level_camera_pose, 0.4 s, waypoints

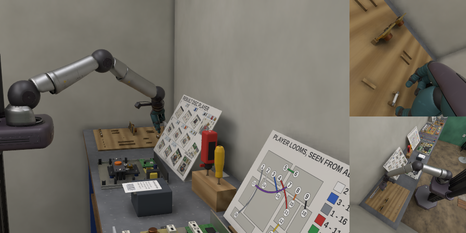R -84 494 1977, 20 98 5, -25 0 97, 26, tips 15 18 124, 15 75 125, 6 43 74, -10 41 66, -21 39 60. Base. Camera 1368, 0 21 98, 100 -1 0
R479623744520598505475500597026t500500500i500500500m500500500r500500500l500500500 B500500500

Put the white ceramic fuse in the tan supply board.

R479631744520598505474500597026l500499499
